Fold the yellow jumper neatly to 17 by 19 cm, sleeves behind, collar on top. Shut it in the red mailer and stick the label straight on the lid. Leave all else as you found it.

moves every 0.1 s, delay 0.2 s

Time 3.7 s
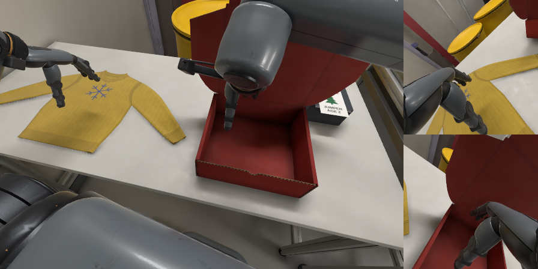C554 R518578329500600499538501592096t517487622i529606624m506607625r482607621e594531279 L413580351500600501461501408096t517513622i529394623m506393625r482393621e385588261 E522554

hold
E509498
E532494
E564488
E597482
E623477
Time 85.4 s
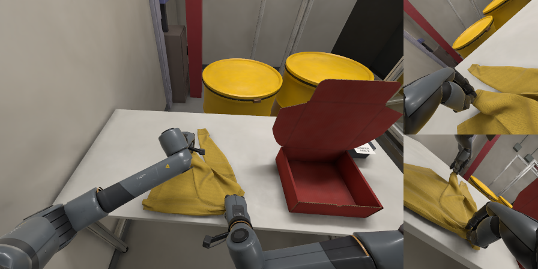C546 R522661314502597524510476597000t516543621i524557625m506558625r487552621e603591270 L484646370501600506482506402000t516451620i524447624m506443625r487449621e411608282 E507546

hold
hold
hold
hold
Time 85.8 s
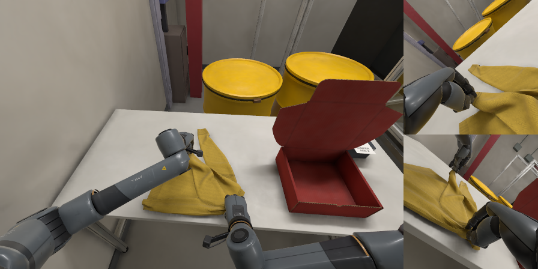C546 R522661314502597524510476597000t516543621i524557625m506558625r487552621e603591270 L484646369501600506482507402000t516451620i524447624m506443625r487449621e411608282 E507546

hold
L498496496501501500500
L496492491503502499500
L494491488504503499500e485497490
L493491487504503499500e484496489
L493491486505503499500
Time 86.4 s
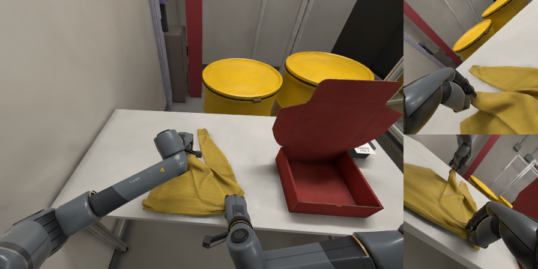C546 R522661313502597524510476597000t516543621i524557625m506558625r487552621e603591269 L483644366502600509480509403000t516451620i524447624m506443625r487449621e407607279 E507546

L493491485505504499500
L492493483506504498500
L490495481506504498500
L489498480506504498500
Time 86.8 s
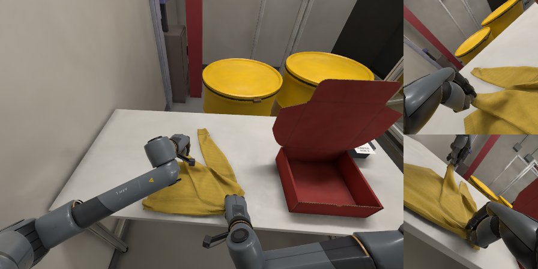C546 R522661314502597524510476597000t516543621i524557625m506558625r487552621e603591269 L480640361504599516475517405000t516451620i524447624m506443625r487449621e400606272 E507546

L489500480506505498500
L489503478506505498500
L488506477506505498500
L488509477506505498500
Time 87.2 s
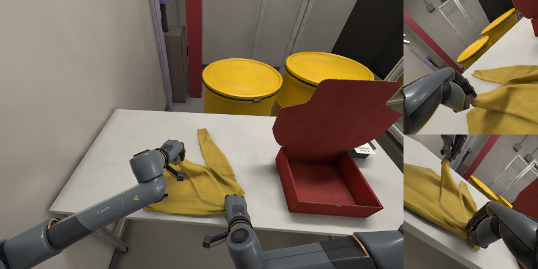C546 R522661314502597524510476597000t516543621i524557625m506558625r487552621e603591270 L475639352509596525469527409000t516451620i524447624m506443624r487449621e392604259 E507546

L488511477506505498500e488492465
L488513478506505497500
L489514480506505497500
L490514482505503498500
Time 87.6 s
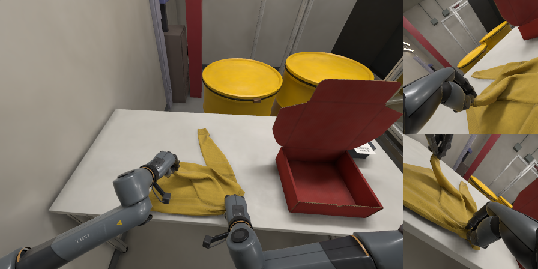C546 R522661314502597524510476597000t516543621i524557625m506558625r487552621e603591270 L470643342514593533463536414000t516451620i524447624m506443624r487449621e387601244 E507546

L492514485504502498500
L493515487504502498500
L493516489504501498500
L494516490503501498500
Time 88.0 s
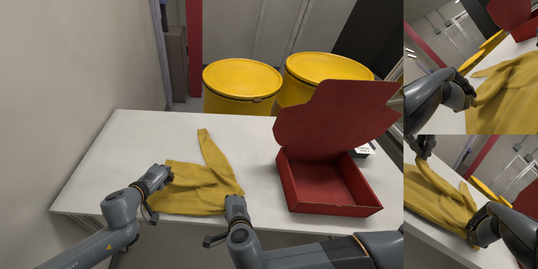C546 R522661314502597524510476597000t516543621i524557625m506558625r487552621e603591270 L467649335519590539460543419000t516451620i524447624m506444624r487449621e390602230 E507546

L495515491503501499500
L495514493503501499500
L496512495503501499500
L498507497
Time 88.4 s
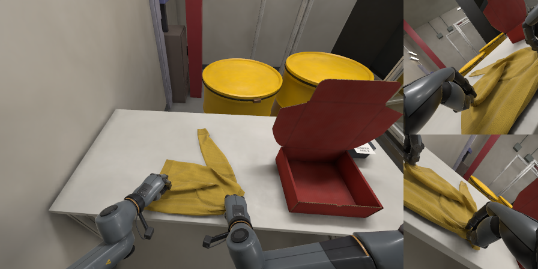C546 R522661314502597524510476597000t516543621i524557625m506558625r487552621e603591270 L464655331522588543460548422000t516451619i524447624m506444624r487449621e398605219 E507546

hold
hold
hold
hold
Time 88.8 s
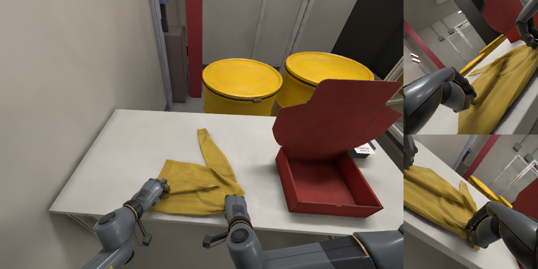C546 R522661314502597524510476597000t516543621i524557625m506558625r487552621e603591270 L464658330523587544459550423000t516451619i524447624m506444624r487449621e401607216 E507546

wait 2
Lt504484492i499513494m500508496
Lt503495498i499506497m500505498r500498500
Lt501511503i500496500m500498500r499493500
L499500500t501515504i501494501m500497500
Lt501516504m500496500r499493500
Lt501507502i500498500m500499500r500497500
